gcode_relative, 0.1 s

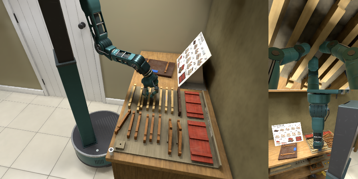R 297 -346 39, 0 0 -100, -81 58 -1, 18, tips 0 -15 152, 16 9 153, -16 9 153. Base. Camera -120 -1009 704, 34 71 -62, 90 -43 0

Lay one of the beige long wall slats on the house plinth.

G91 G1 X0.0 Y0.0 Z0.0 A0.0 B0.0 C0.0 S2.9
